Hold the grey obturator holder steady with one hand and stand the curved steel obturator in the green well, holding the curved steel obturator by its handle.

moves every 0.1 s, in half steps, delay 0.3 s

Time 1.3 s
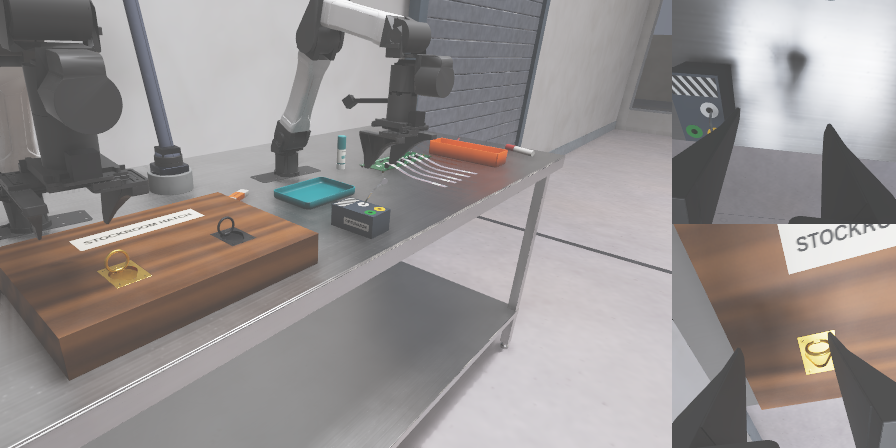C522 R422557377501600502574498567075 L529559476499600498573502569075

hold
R503494500494498500500 L501500501503508500500
R507484502484494498460 L501502504508518500460
R517472512475488496460 L504502504511532500460
R527460526465482495460 L506502500513546499467
R540446542456474492460 L507502496514556498500
R547436547452472490472 L507504493516562499500
R551440548451470489500 L507504493516564499500
R557448546451470489500 L510502493516564499500
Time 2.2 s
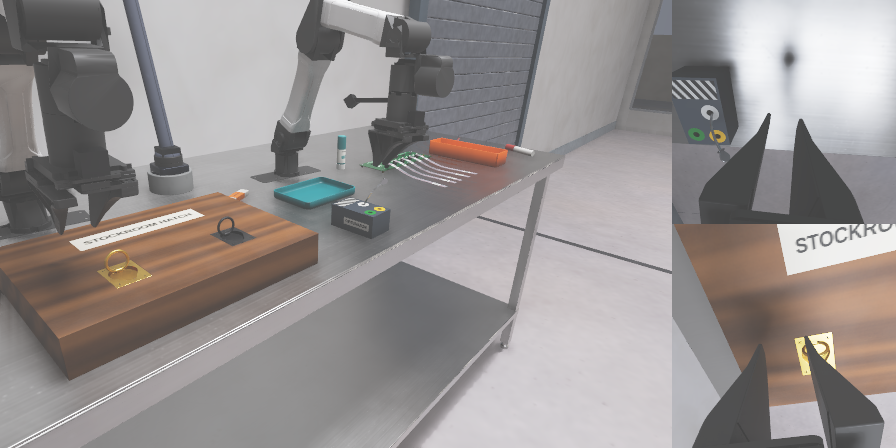C522 R424556379500600498571501571029 L529559476499600499578501563020

R559460546451472489500 L510502493516566499500
R564468544451470489500 L510502490517566498500
R565476543451470489500 L510502490516566496500
R565482543452468487500 L509502489516566496500
R568494543451466489500 L509500489517566498500
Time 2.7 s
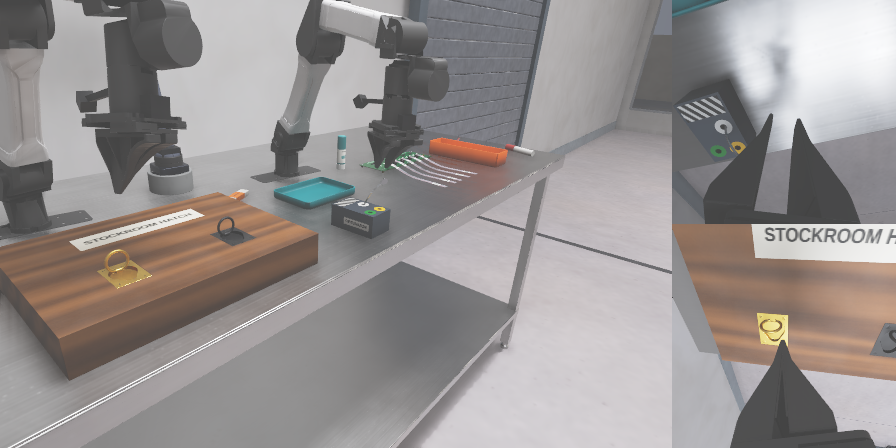C522 R434547391509597476553516583000 L530559474501600504594498535020

R572508542452464493500 L510500488517566498500
R575516539451460494500 L512498486517566498500
R579518538451460494500 L510498485517566498500
R581522539451460494500 L506490492514566498500
R582522544452460496500 L500480497513566496500
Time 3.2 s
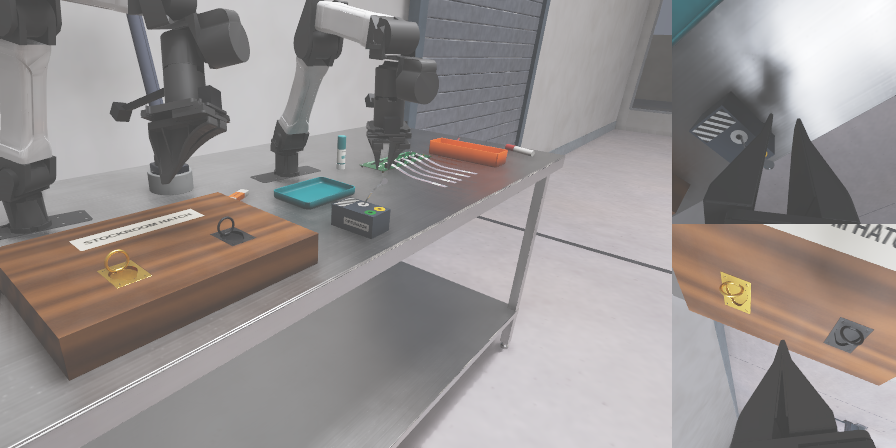C522 R446548404519589458534534588000 L530558471505600507600495502020

R583524548452460496500 L500476494510566493500
R585524552452460496500 L505474482506566489500
R586524554452462496500 L506472475503566489500
R587522555451462494500 L509470472502566487500
R587522555451462494500 L511468471502566487500
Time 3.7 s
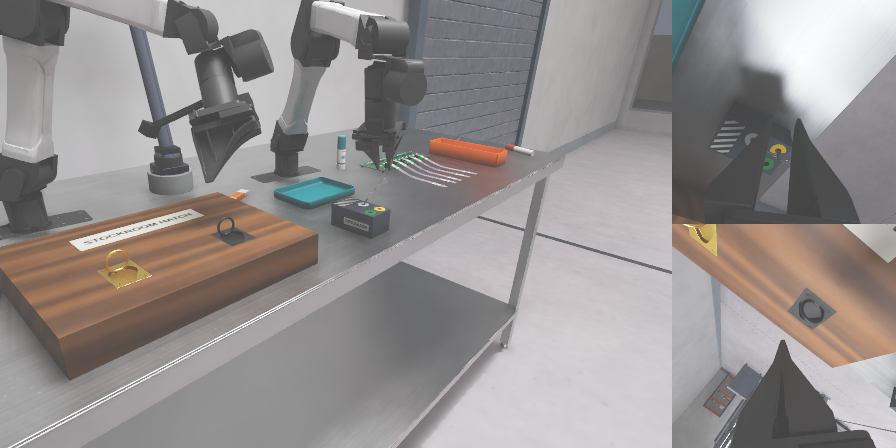C522 R459551415534576445513554583000 L531558468509599510595495468020

R583524556452462496500 L511468471502566487500
R591518562452462493500 L508470471503566489500
R604506573456464489500 L505470470503566489500
R611506583459466489500 L505470470505566487500
R612512593463472493500 L504470469505566487500
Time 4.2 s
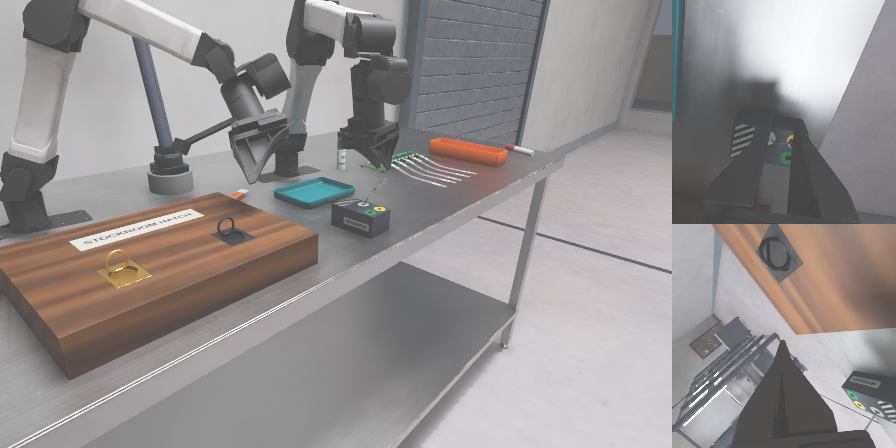C522 R472554427551561439497572570000 L530556464514599510578495438020

R610518597469478499500 L504470469505566487500
R603526595474484505500 L505470468503566489500
R591532585480492508500 L504470469503562489500
R578534572487498507500 L504470472502558490500
R561536553490502507500 L502474473500550489500
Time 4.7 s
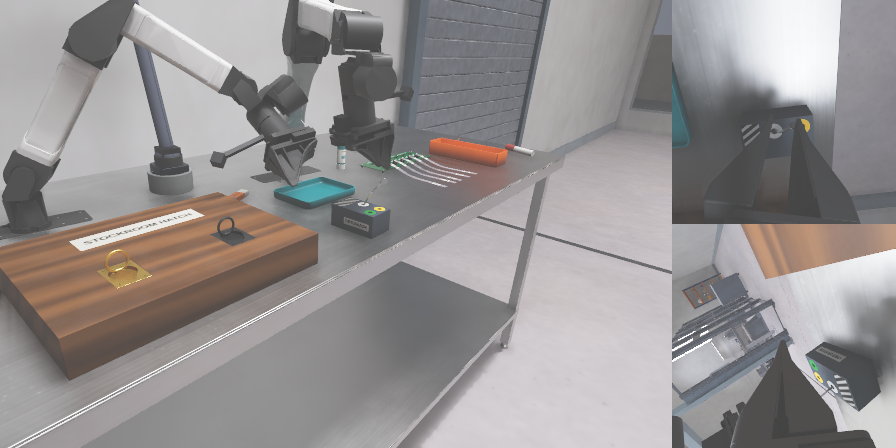C522 R489559442564548440485584552000 L530554460519598509553497415020

R547534535493504507500 L502478479499542490500
R529532519493502507500 L503482483499532490500
R515528508490500510500 L502486487
R503524500488500511500
hold
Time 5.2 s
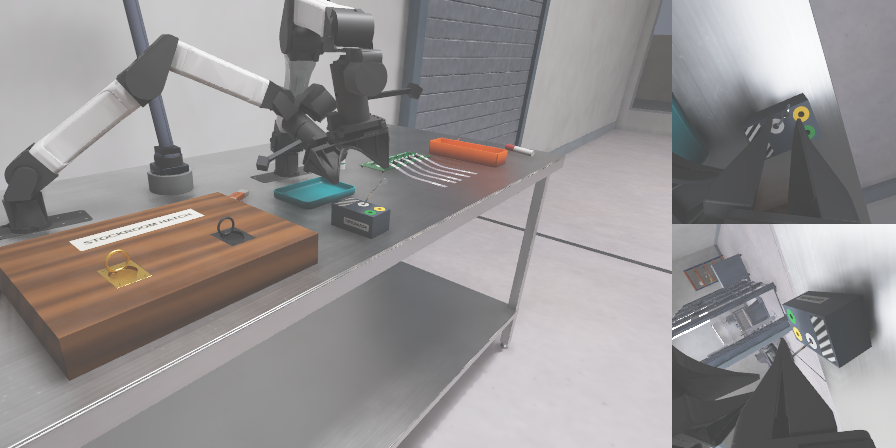C522 R507562457568544442486586548000 L529553456523597506527500404020

L502482493
hold
hold
R503508506499500501500
R508496514510498490500 L502484493492506494500
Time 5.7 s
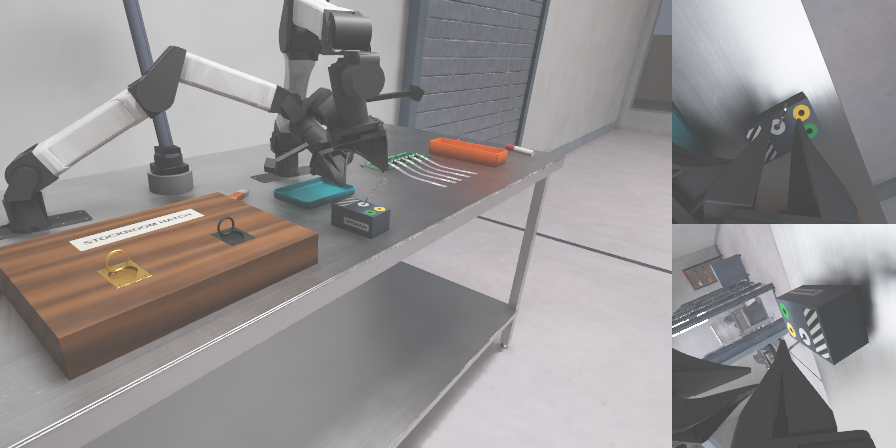C522 R509563458568544441484587547000 L529554455523597506520501402020

R512490527522498482500 L503488492492506497500
R514492536532498476500 L505494490489504500500
R515516533535498476500 L505498490487504501500
R512548519529498484500 L506504492
R510560505520498492500 L504508493
R513558493513500496500 L509508495
R514548492 L510520496494502503500
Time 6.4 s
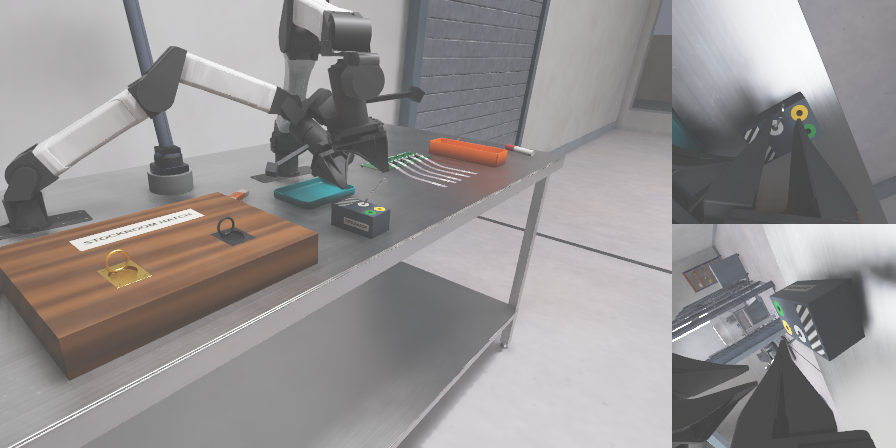C522 R510565460570545444488584552000 L530555455524597505520500402020

R512550489507500499500 L507538499500502506500
R503564489505500506500 L506544497503502506500
R492586491505498514500 L504546499
R480614494505496526500 L501544499
R468642495506494536500 L501542499503502506500
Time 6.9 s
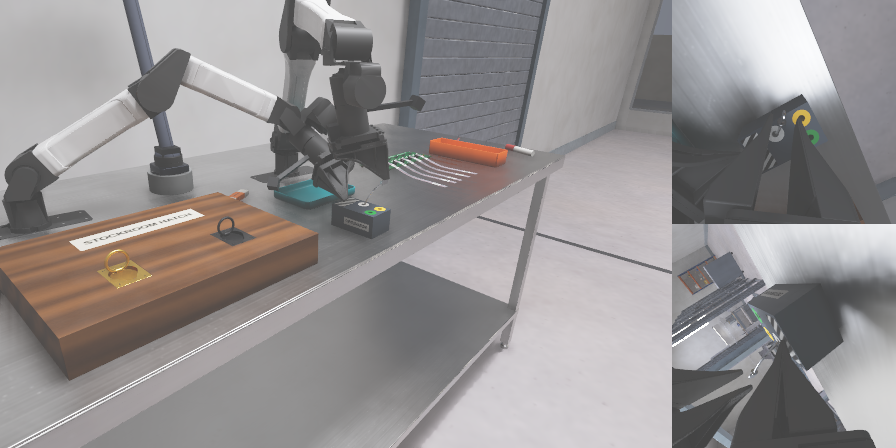C522 R511571460571545446491582557000 L531559455523597505519501402020

R463654493506492538500
R463652493 L503532497
R462652492
hold
R462650492
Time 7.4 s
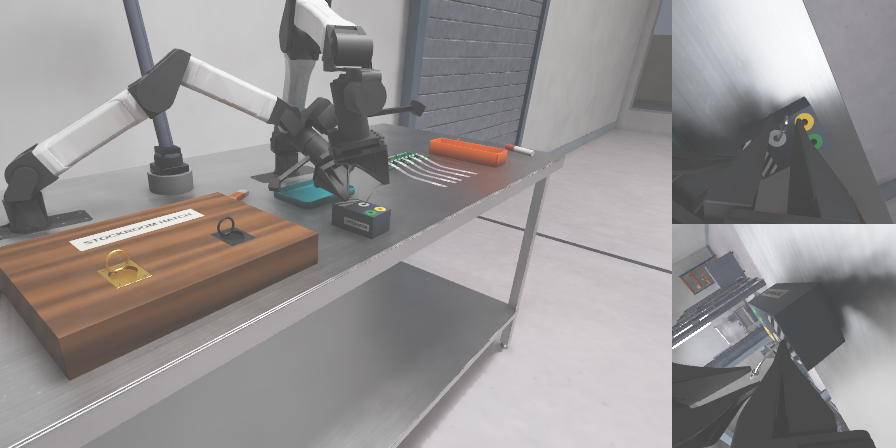C522 R512571460572545447492581558000 L531561456523597506519501402020

L504520504506496503500
L510506510510490499500
L511500512513486496500
L512496510513486496500
L513492507
hold
L508500512509492497500
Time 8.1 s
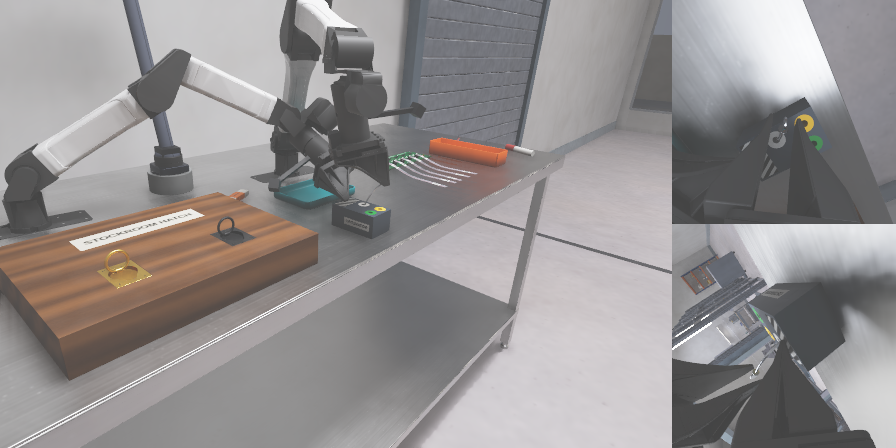C522 R512572460572545447492581558000 L531562456523597506519502402020

L507504510509494497479
hold
hold
hold
hold
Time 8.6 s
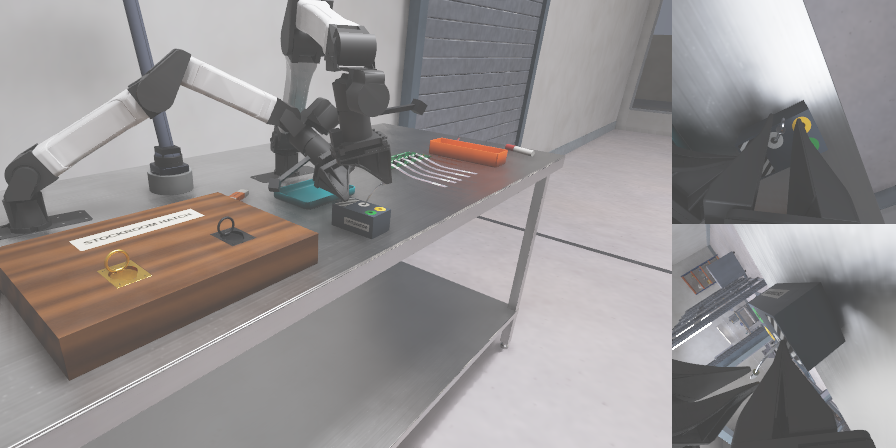C522 R512572460572545447492581558000 L532561456523597509523504403019

hold
L500488511504498493500
L494472517503500489500
L490460518505504485500
L490446518505506479500
L490436518504506475500
L491428514502508473500
L496420504501512472500
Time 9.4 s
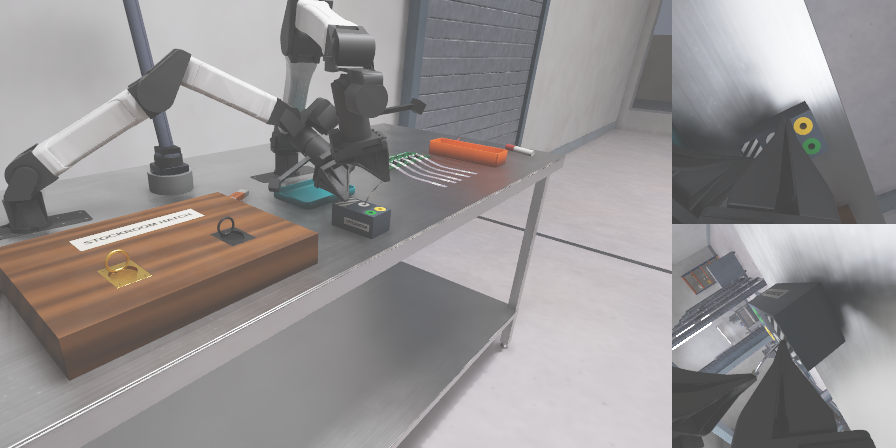C522 R512572460572545447492581558000 L531560456525596510522504403001

L500418492501516472500
L505446473506518478500
L510472452510518482500
L515488437509518486500
L515510431512514489500
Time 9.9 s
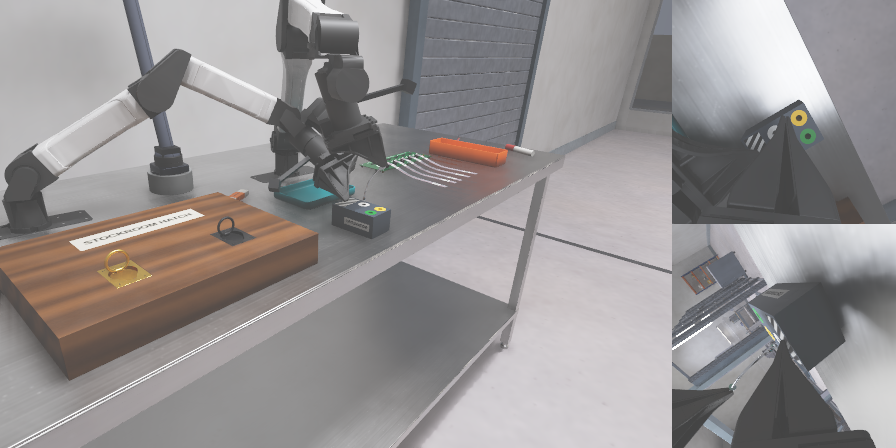C522 R512572460572545447492581558000 L530552455536593508517502402001

L509538445513512493500
L505544459510510493500
L501536475
L501524480
hold
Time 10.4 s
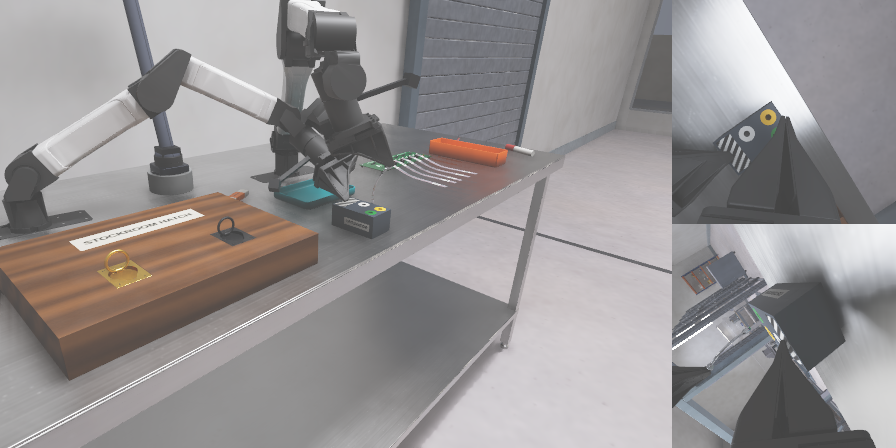C522 R512572460572545447492581558000 L531551444543590506510502401001

L500520489504504496500
hold
L500520492
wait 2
L499518493503500497500
L499516493500496497500
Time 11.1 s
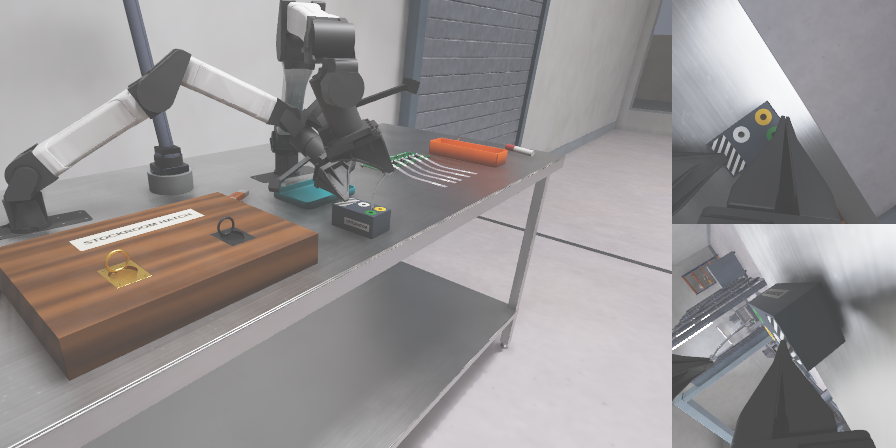C522 R512572460572545447492581558000 L531552443544590506509502400001

L497520494497496497500
L497524494
L497532491
L497536491
L497538491
L499540493
L499540496
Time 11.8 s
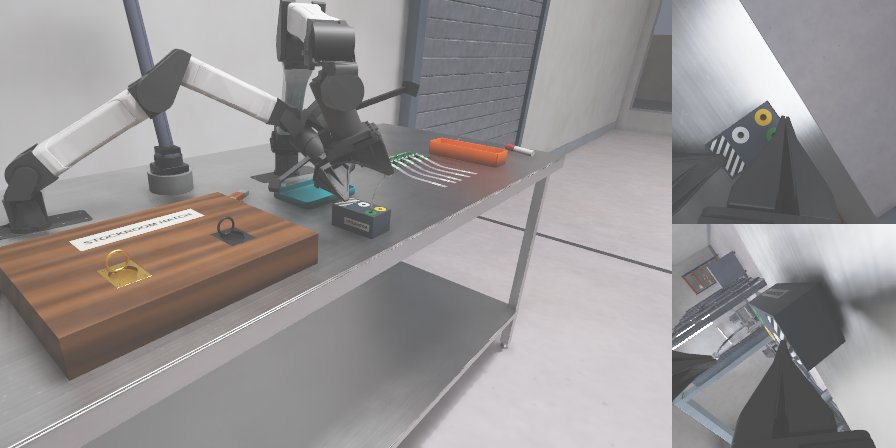C522 R512572460572545447492581558000 L531553443544590506510502401001

L499536496
L499528496
L499522499500498497500
hold
hold
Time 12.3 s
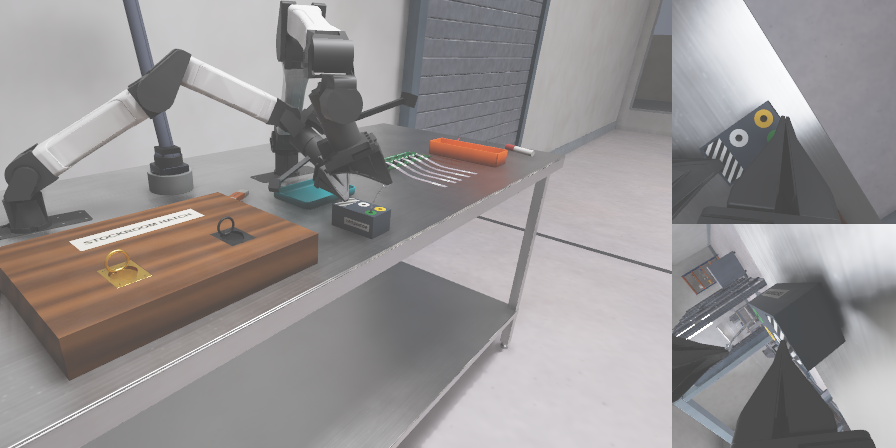C522 R512572460572545447492581558000 L531558443544590506510502401001

L500512500500498500529
L501506501
L501504501500500500500
R465642492506494538500 L500502503
R473602492503496527500 L497494506503498497500
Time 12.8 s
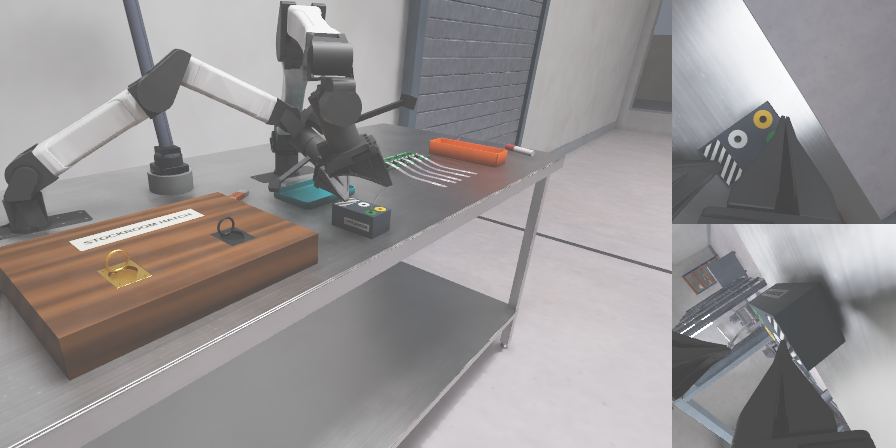C522 R512572460572545447492581558000 L531559443544589506510502401012

R485556495502498514500 L491478511506498497500
R490514501504498507500 L484448515502496496500
R491478508504498502500 L475416523497496494500
R480456508501500501500 L463404540496498493500
R463436505499502501530 L454400565497498494500
R449416501 L454396582
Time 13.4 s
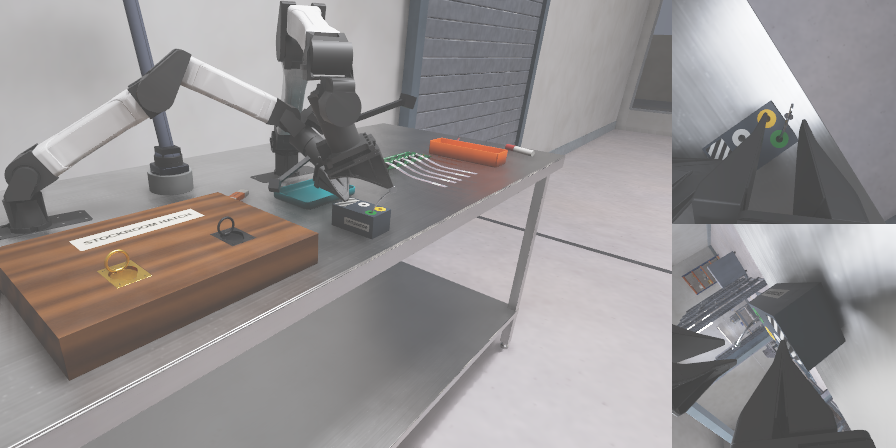C522 R512571460572544446493581558000 L530558444544590508510504401030

R440404504 L456406593499498493500
R445412508 L465430582
R456426509502500496500 L473452561503498494500
R467446503 L482470542
hold
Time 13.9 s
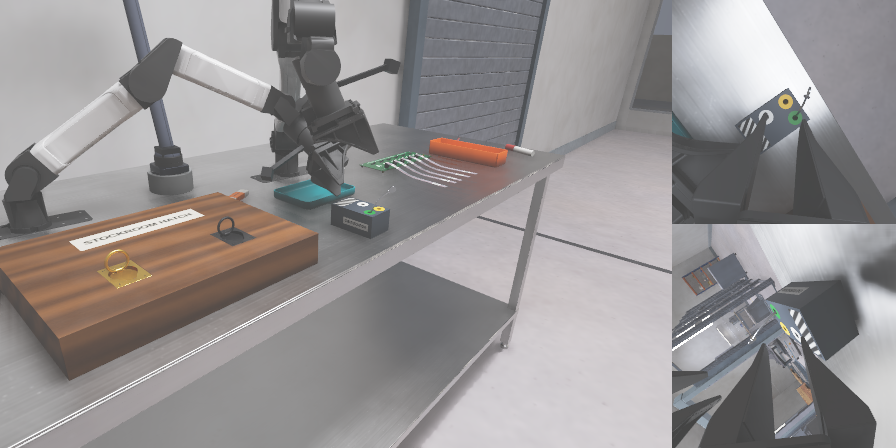C522 R507563460571545446492582557030 L523543452545589504510499400030

R482476495499504499500
hold
hold
hold
hold
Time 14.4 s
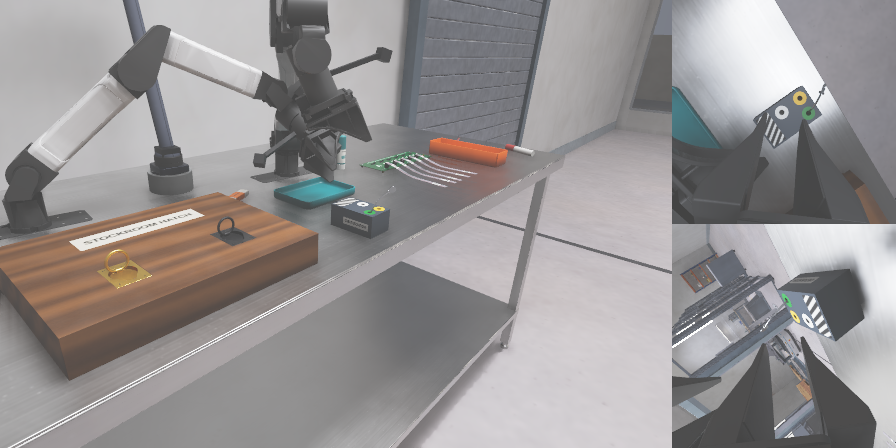C522 R504558462572545447492581558030 L521540456545589504510500400030

hold
hold
hold
hold
hold
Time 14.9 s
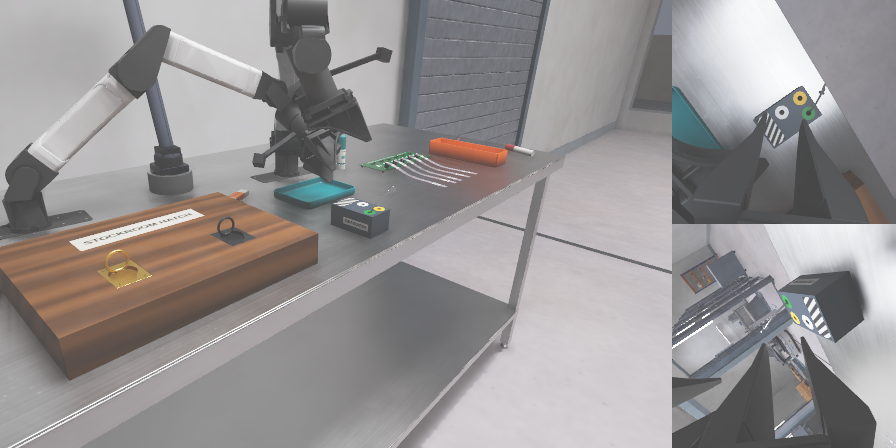C522 R504558461572545447492581557030 L521540456545589504510500400030

hold
hold
hold
hold
hold
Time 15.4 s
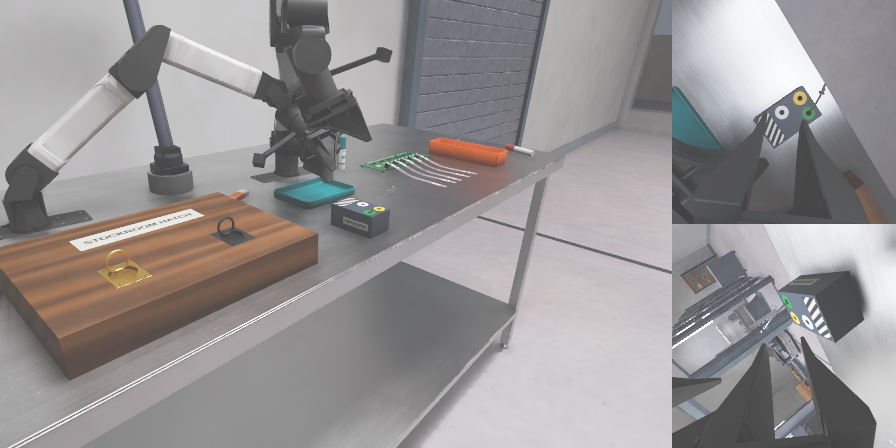C522 R504558461572545447492581557030 L521540456545589504510500400030

done
